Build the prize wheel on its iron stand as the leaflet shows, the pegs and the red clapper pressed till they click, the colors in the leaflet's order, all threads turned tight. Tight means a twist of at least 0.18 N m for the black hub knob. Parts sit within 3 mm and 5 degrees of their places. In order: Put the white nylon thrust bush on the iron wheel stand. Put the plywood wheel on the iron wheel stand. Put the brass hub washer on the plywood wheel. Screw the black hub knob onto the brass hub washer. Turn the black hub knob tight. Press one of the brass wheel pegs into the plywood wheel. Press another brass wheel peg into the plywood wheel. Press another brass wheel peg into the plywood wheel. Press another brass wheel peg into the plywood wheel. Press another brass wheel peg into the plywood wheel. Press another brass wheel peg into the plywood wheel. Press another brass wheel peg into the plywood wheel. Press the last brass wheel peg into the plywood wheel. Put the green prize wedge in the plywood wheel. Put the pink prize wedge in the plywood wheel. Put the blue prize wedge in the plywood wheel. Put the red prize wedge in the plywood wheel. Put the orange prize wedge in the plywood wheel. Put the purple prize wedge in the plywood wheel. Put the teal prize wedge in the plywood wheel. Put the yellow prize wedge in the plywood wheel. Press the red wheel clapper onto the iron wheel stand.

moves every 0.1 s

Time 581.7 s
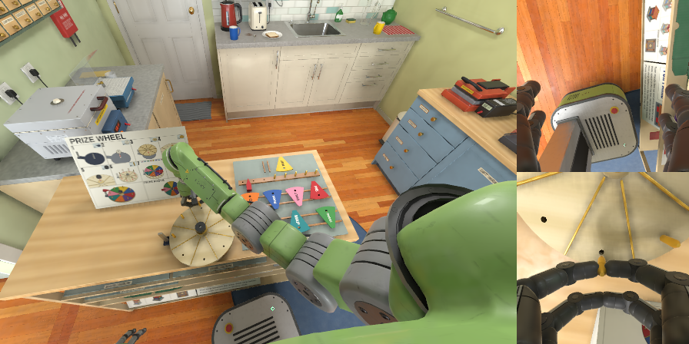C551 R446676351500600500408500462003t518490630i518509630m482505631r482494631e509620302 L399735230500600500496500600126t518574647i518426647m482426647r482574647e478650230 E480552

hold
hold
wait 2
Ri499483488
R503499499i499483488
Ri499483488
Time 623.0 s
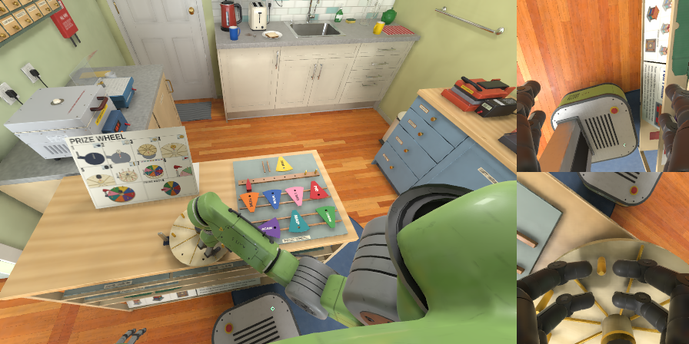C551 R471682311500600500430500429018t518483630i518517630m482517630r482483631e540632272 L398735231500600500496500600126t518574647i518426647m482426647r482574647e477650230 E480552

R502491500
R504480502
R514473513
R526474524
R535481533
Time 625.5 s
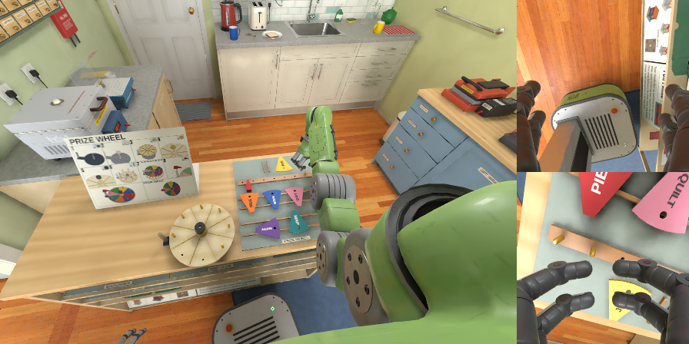C552 R558674397499600499415498447018t518483630i518517630m482517630r482483630e557613322 L398736230500600500496500600126t518574647i518426647m482426647r482574647e477650229 E480552

R511523512
R503515505
hold
R501502502
hold
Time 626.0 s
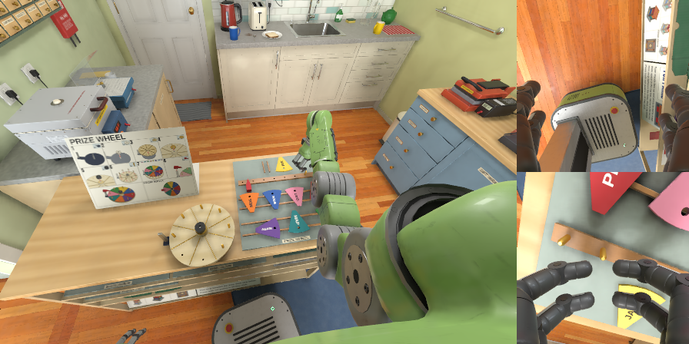C551 R559678399499600500415499447018t518483630i518517630m482517630r482483630e558614324 L398736230500600500496500600126t518574647i518426647m482426647r482574647e477650230 E480552

hold
hold
R501502502
R500502502
hold
R501502502
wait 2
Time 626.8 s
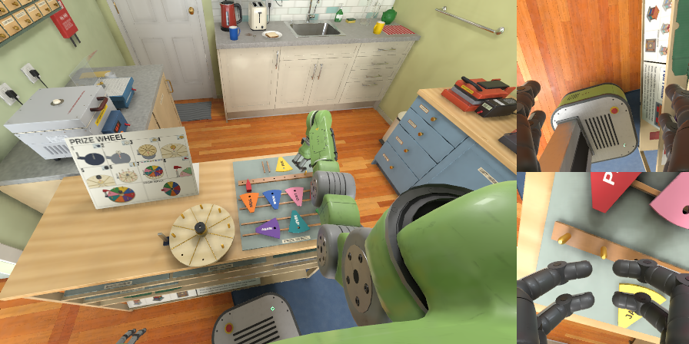C552 R559678399499600500415500447018t518483630i518517630m482517630r482483630e558614324 L398736230500600500496500600126t518574647i518426647m482426647r482574647e477650230 E480552

R501511501
R501518501
R500520501
R501517502
R501514502
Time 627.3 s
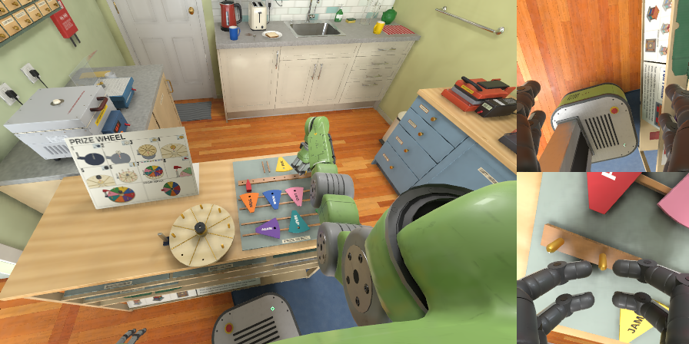C552 R559686399499600500415499447018t518483630i518517630m482517630r482483630e558616324 L398736230500600500496500600126t518574647i518426647m482426647r482574647e477650230 E480552

R501511502
R501507501
hold
R502502502
Rt500503500i500498500m500497500r500503500
Rt500505500i500496500m500495500r500505500
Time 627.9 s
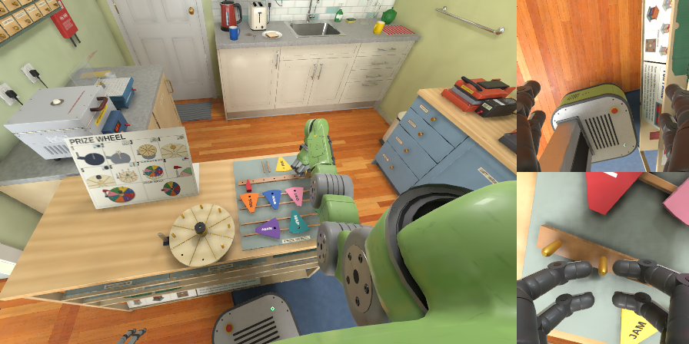C552 R559687399499600500415500447017t518484630i518517630m482517630r482483630e558617325 L398736230500600500496500600126t518574647i518426647m482426647r482574647e477650230 E480552

Ri500496500
Rt500503500i500495500m500495500r500505500
Rt500503500i500495500m500495500r500505500
Rm500495500r500505500
Rt500503500i500495500m500495500r500505500
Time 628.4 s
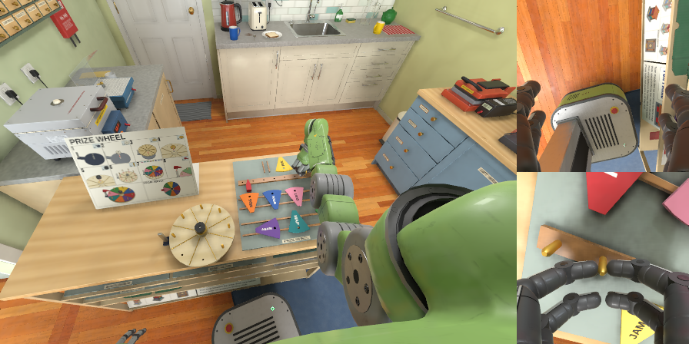C552 R559687399499600500415500447006t518489630i518511631m482509631r482491631e558617324 L398736230500600500496500600126t518574647i518426647m482426647r482574647e477650230 E480552

Rt500498500i500501500m500495500r500505500
Rt500501499i500496498m500497498r500503498
Rt500506496i500490494m500492494r500509494
Rt500511494i500484490m500486489r500514489
Rt500511494i500484490m500486490r500514490
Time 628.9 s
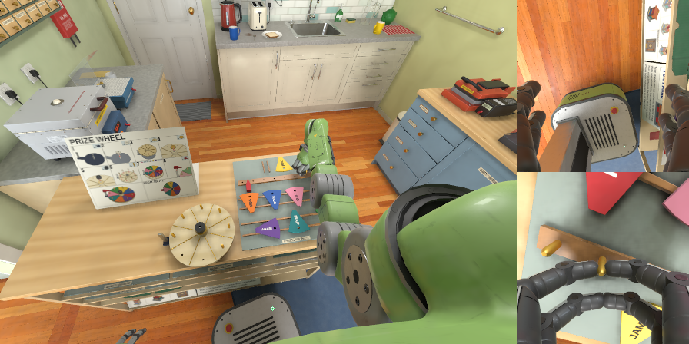C552 R559687399499600500415499447003t518490630i518509630m482506629r482494629e558617324 L398736230500600500496500600126t518574647i518426647m482426647r482574647e477650230 E480552

Rt500511494i500483490m500485490r500515490
hold
hold
Ri500482489
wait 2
R501491502
